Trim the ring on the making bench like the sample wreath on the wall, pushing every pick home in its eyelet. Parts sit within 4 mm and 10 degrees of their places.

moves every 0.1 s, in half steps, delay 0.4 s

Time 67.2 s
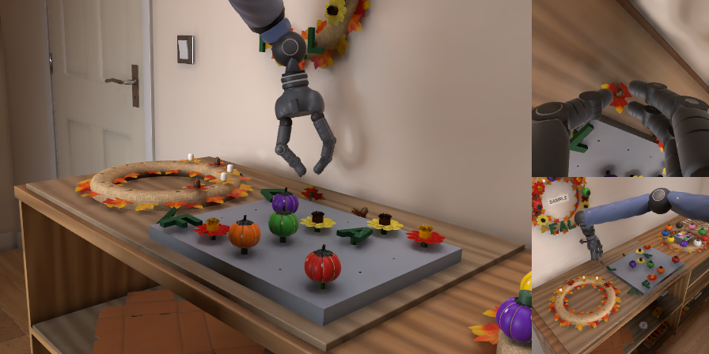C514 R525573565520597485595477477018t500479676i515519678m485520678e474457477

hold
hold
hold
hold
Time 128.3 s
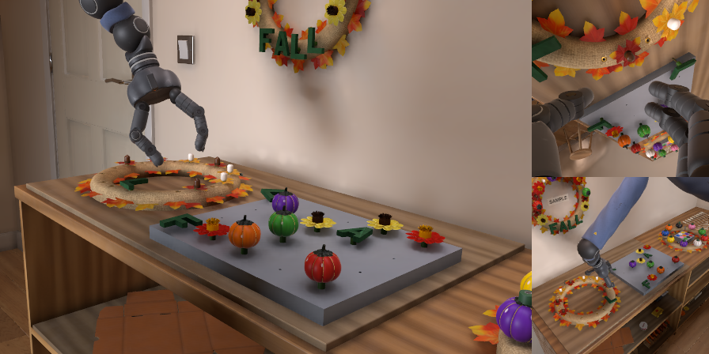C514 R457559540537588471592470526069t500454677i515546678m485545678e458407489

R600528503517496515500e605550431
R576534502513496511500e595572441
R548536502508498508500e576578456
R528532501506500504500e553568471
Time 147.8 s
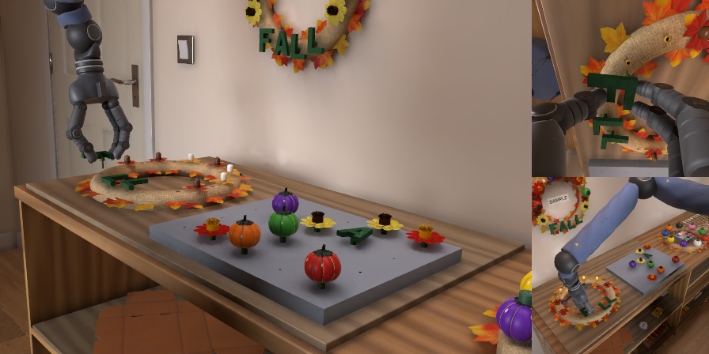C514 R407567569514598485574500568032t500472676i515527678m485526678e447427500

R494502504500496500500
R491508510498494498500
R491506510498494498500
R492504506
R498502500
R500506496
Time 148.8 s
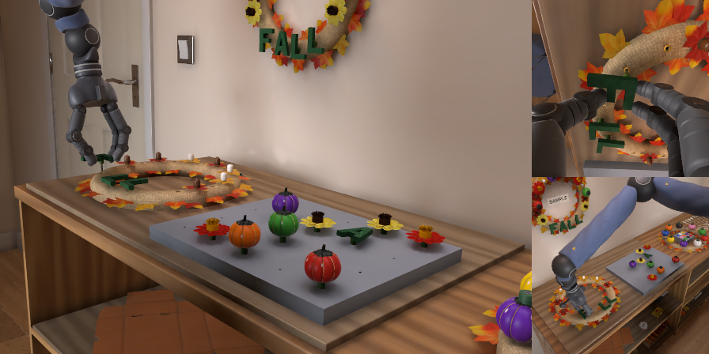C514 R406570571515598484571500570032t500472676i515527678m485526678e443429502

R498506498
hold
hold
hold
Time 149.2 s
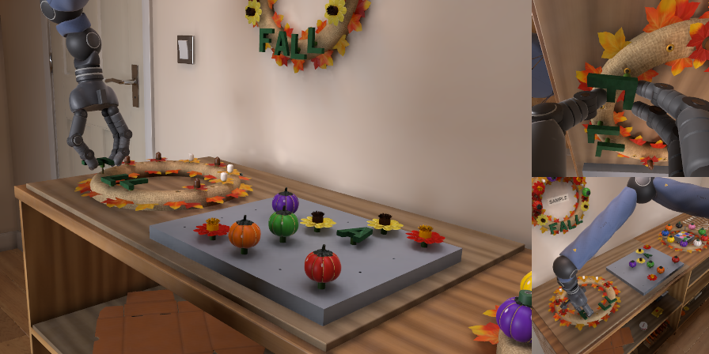C514 R407572570515598484571500570032t500472676i515527678m485526678e443431502

hold
hold
R498496498
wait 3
R498504498498498498500m500497499e480506507
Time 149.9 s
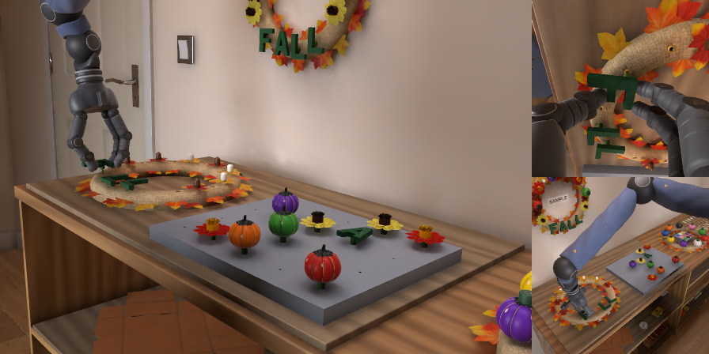C514 R407573570515598484571500570032t500472676i515527678m485526678e443431502

R498508500496498496500e466506510
R496506500e470508509
Rt500504499e486506505
R500498498
hold
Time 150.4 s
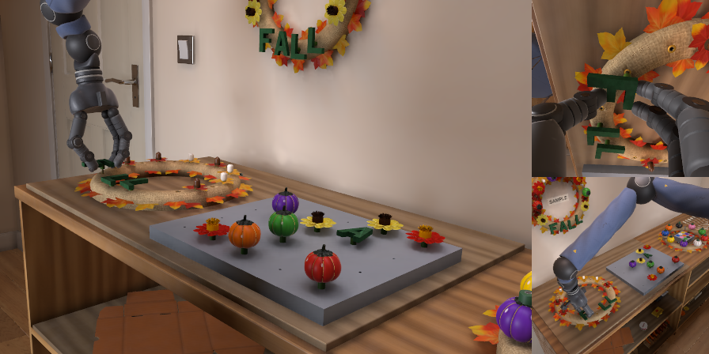C514 R407573570516597484571500571032t500472676i515527678m485526678e442431502

Rt500503500i500498500
Rt500501500i500499500m500499500
Rt500499500i500501500m500501500
Rt500498500i500502500m500502500
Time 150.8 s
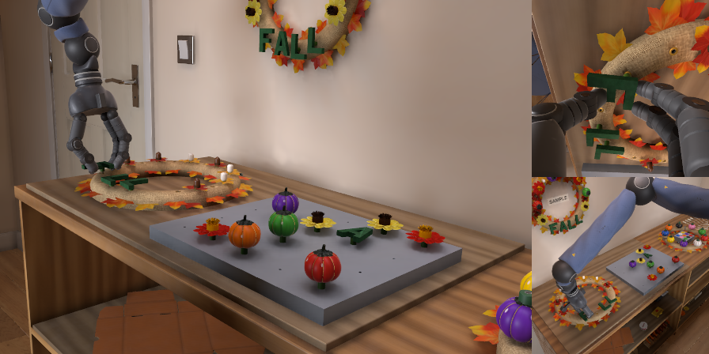C514 R407574570517597483570500571032t500472676i515527678m485526678e439431503

Rt500497500i500504500m500504500
Rt500496500i500505500m500505500
Rt500495500m500506500
Rm500504500
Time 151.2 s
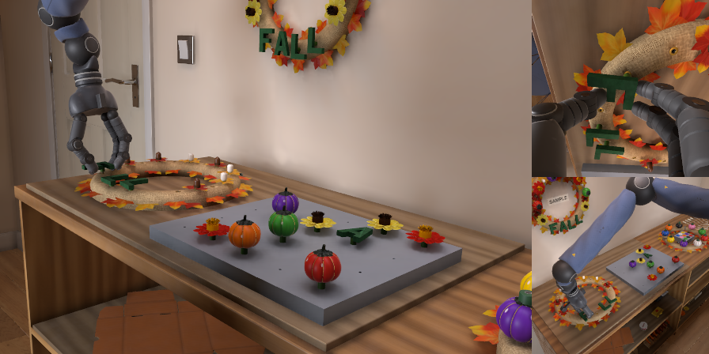C514 R407574570517597483570500571033t500471677i515528678m485526678e439431503

hold
hold
R498496498
R498484498
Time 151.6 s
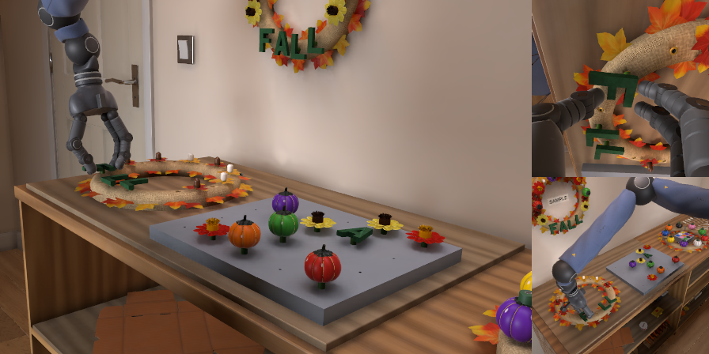C514 R407574570517597483570500571042t500467677i515532678m485531678e439431503

R498470498
R498466498
R496472496
R486482493
R475492487
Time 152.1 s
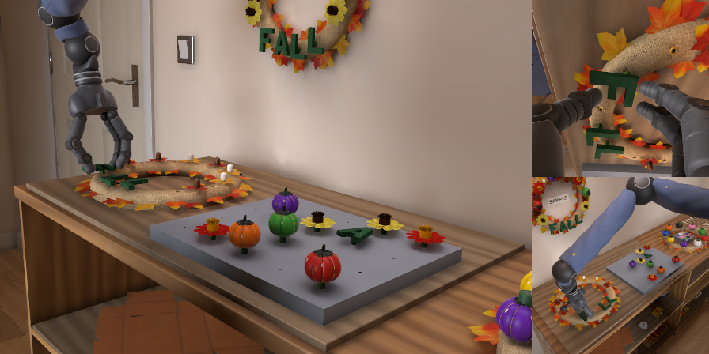C514 R407573570517597483570500571045t500465677i515533678m485533678e439430503

R469500483
R473504485
R483512489
R494518496
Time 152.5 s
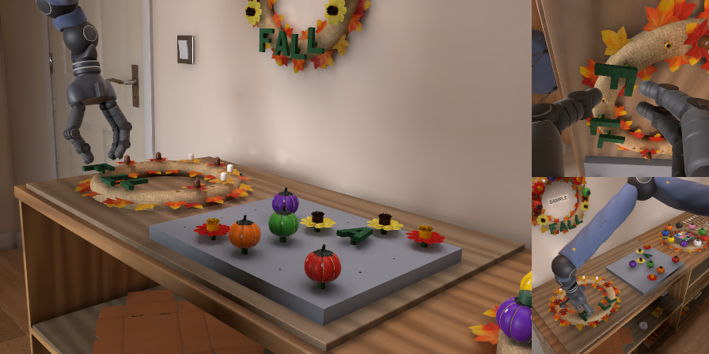C514 R406568570517597483570500571046t500465677i515533678m485533678e439426502

R500518498
R500516498
R500520496i500502501
R500522496
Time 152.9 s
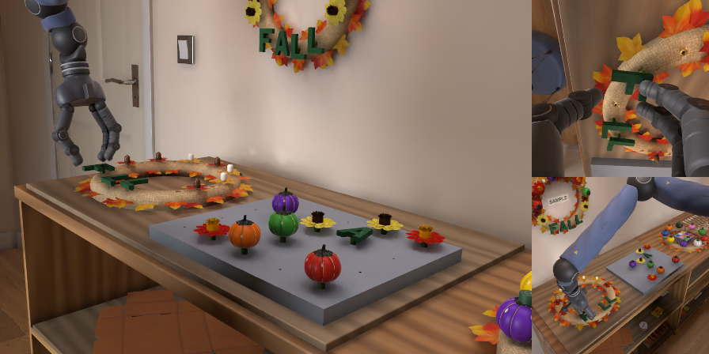C514 R401569567517597483570500571046t500465677i515533678m485533678e438427503

R498522496i500503503
Ri500504504
Ri500505505
R498518494494498502500i500506506
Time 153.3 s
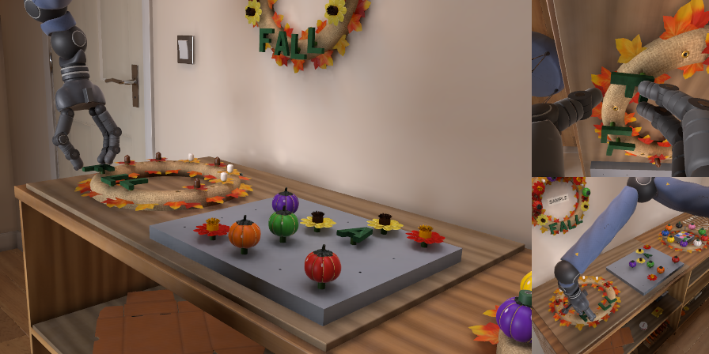C514 R401571567518597484571499571045t500465677i515531676m485533678e438428503

hold
Ri500507506
R496518496t500496500i500512506m500504500
R496508496t500489500i500522505m500512500
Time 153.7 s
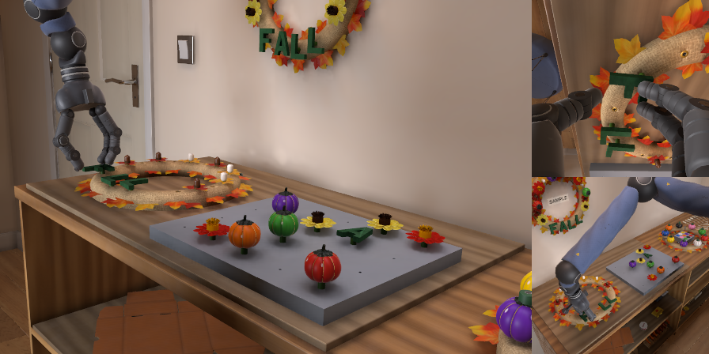C514 R401571567518597486571497571044t500465677i515531675m485533678e439428503

R496496496i500526505m500511500
R498484498i500527503
R502474498496502500500i500525501
R507462486500514500500i500504498
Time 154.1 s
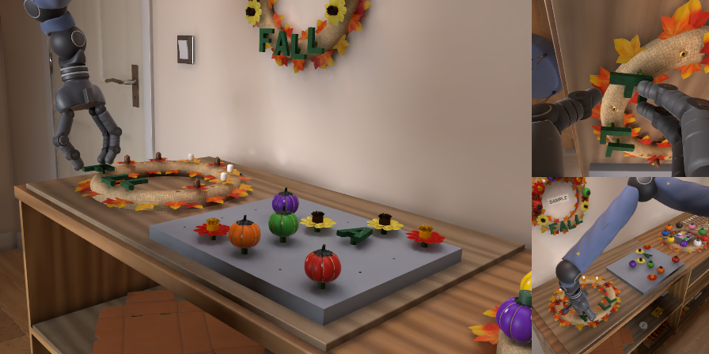C514 R401571567518597486570497571045t500464677i515530677m485534678e439428503

R521456469504528498500i500491498
R541458446510548496500i500488498
R559466427514564493500i500491499
R570474418516578493500
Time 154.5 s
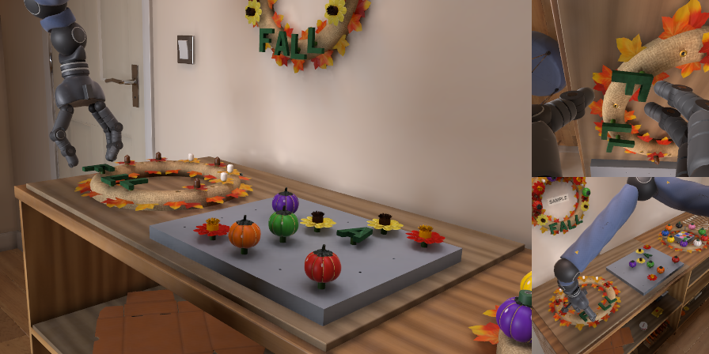C514 R401568567517597484571499571073t500455677i515556681m485544678e439426502

R568482417516584493500
R566488419516588493500
R562490421516590493500
R558492423514590493500e597516437
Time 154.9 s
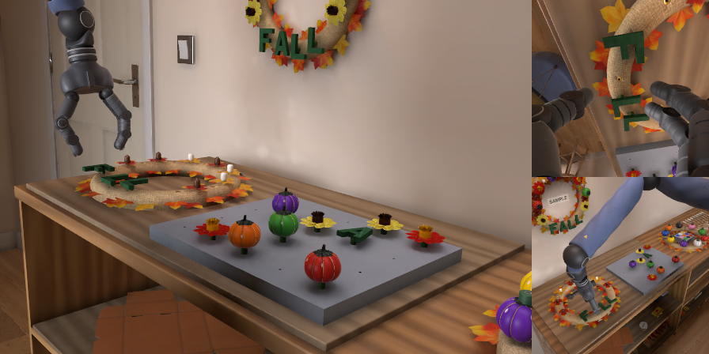C514 R409560557516598485590492544069t500454677i515547679m485545678e456420495

R556494425514590493500e591516435
R557496429514590495500e575494434
R557498431512590497500e567484433
R557498431512592497500e571498428
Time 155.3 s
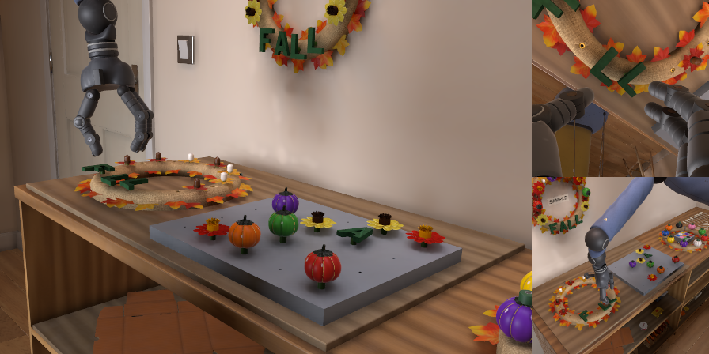C514 R424557540512599489597486480068t500454677i515545679m485545678e482422481

R555500431512590497500
R557502429510590498500
R557504429510590498500
R557504429510590500500e568524411
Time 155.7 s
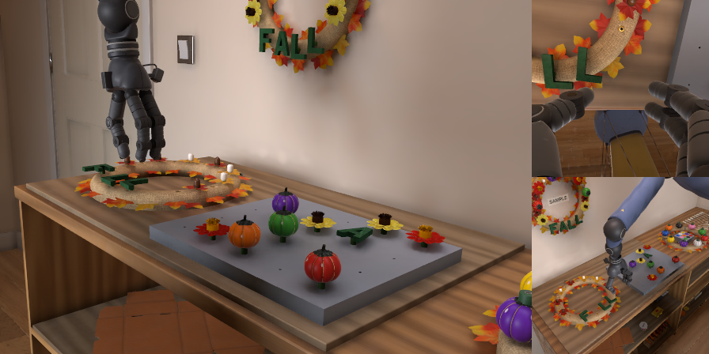C514 R437556525509599491562487423068t500454677i515545679m485545678e500421466

R557506427508590500500
R560508425508592500500
R562512421506592502500
R566516419506588502500e560534381
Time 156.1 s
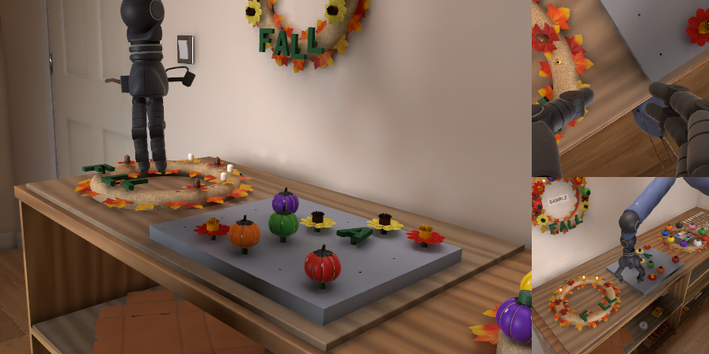C514 R450557510506600494500494400068t500454677i515545679m485545678e516425448

R566522419506584502500e552530379
R559528429504572502500
R545532442502558502500
R530532460502540500500
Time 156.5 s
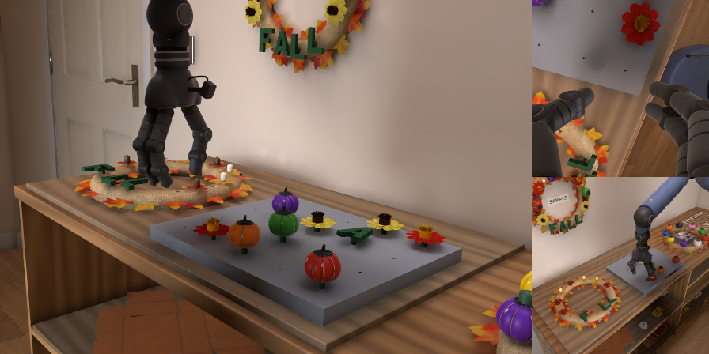C514 R463559494503600497437500423068t500454677i515545679m485545678e531431426

R517530477502526500500
R504518490500514500500
hold
hold
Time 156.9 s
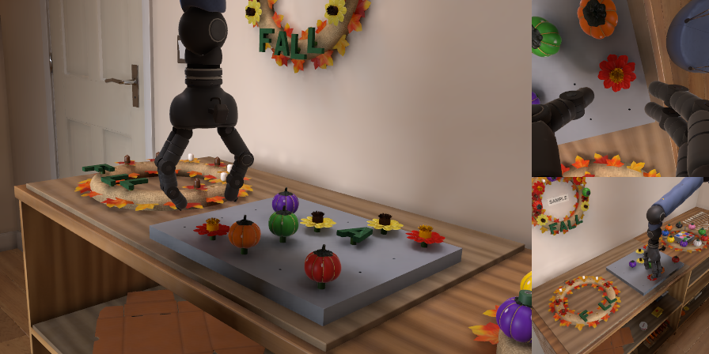C514 R476565479500600500406500466068t500454677i515545679m485545678e540438403

hold
hold
R498498500
hold
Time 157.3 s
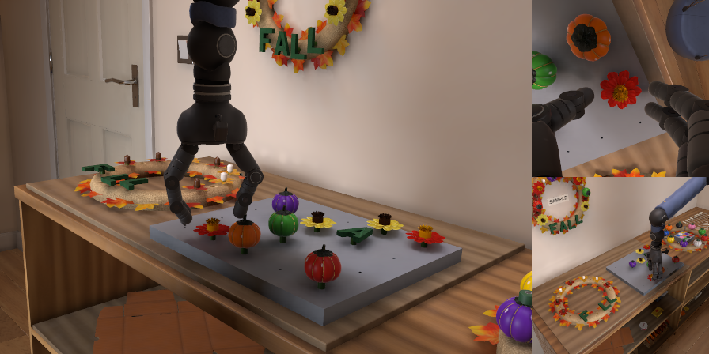C514 R479569476500600500402500479068t500454677i515545679m485545678e541442399

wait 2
R496510502500498500500
R498524502
R498530502500498500500
R498526502
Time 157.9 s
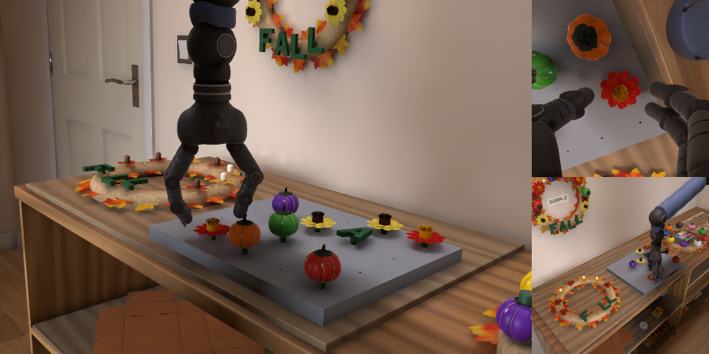C514 R479569476500600500402500479068t500454677i515545679m485545678e541442399

R496520500e502514500
R496512498e502504498
R498504498
hold
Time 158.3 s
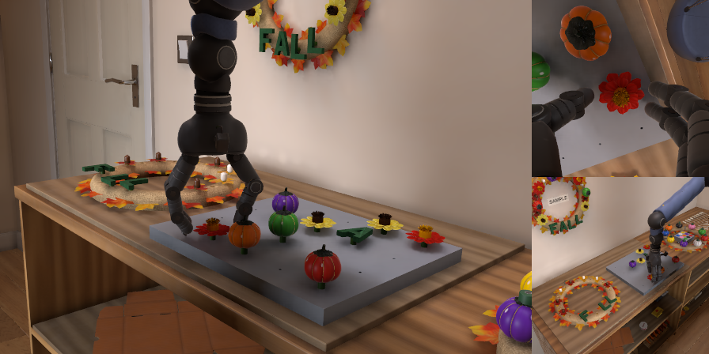C514 R479575477500600500403500478068t500454677i515545679m485545678e541445401

hold
hold
Rt500505500i500495500m500495500
hold
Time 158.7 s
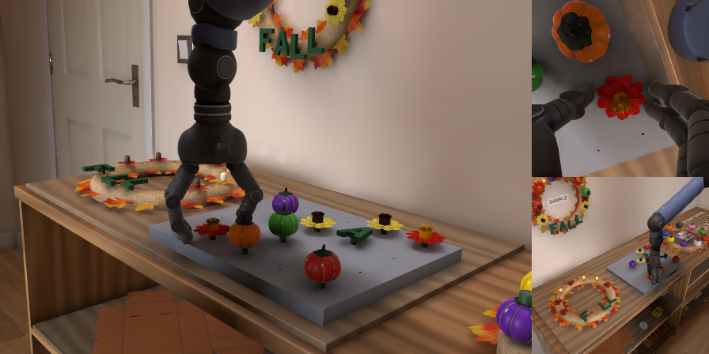C514 R479578477500600500403500477068t500454677i515545679m485545678e541446402

Rt500505500i500495500m500495500
R496498500t500505500i500494500m500495500
Rt500502500i500498500m500499500
Rt500503499i500498499m500498499
Ri500498499
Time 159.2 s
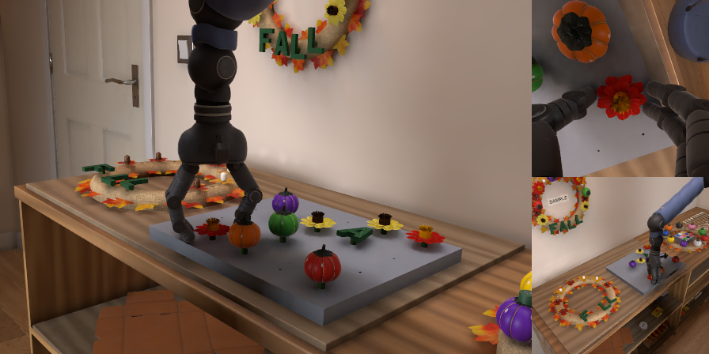C514 R479578477500600500403500477060t500458677i515542679m485541678e541446402

Rt500503500m500498500
Rt500502500i500498500
hold
R498490500i500498500m500498500
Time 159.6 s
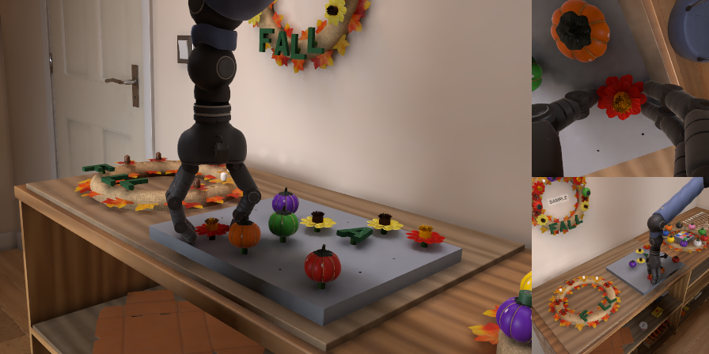C514 R478578477500600500403500477054t500462677i515538678m485538678e541446402

R498480500
R496470498t500502500
R496462498
R498456508i500498500
R499452524500500500500
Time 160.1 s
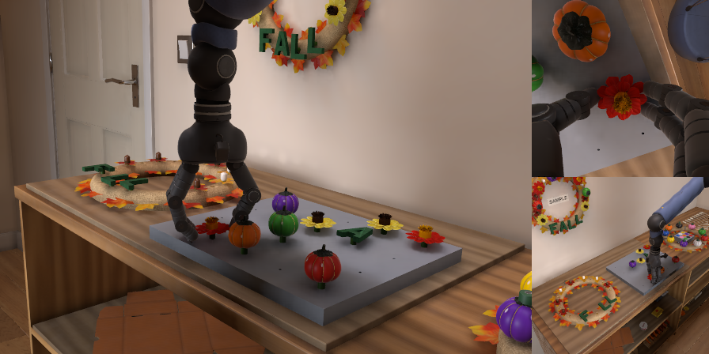C514 R479577477500600500403500477052t500462677i515537678m485537678e541446402

R501456552e491474526
R504460586m500498500e483474555
R508464614e476478575
R508472628i500499500m500499500e468484590
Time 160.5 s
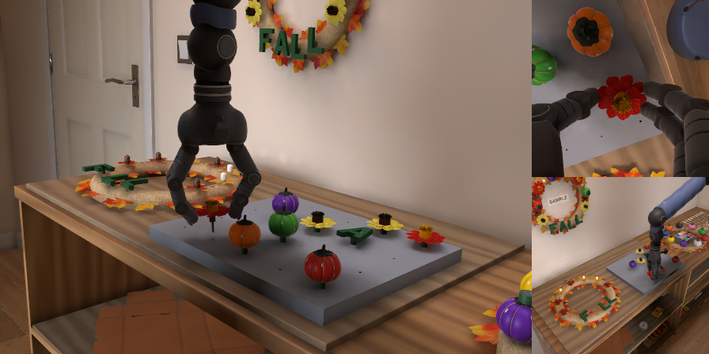C514 R479569478500600500403500477051t500463677i515537678m485537678e541442400

R509478634e463488596
R507482634t500501500e459494596
R507488636e455500596
R509492636e449506599
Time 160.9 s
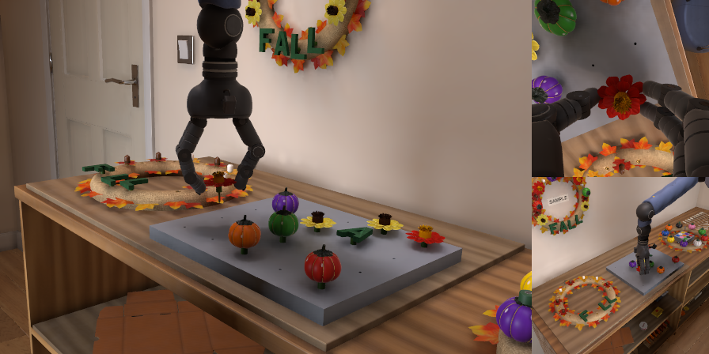C514 R480561498499600500403499477051t500463677i515536678m485536678e537437412

R511496638e443510601
R509498636e437512601
R509504634502502496500e431520601
R508510632e423524602
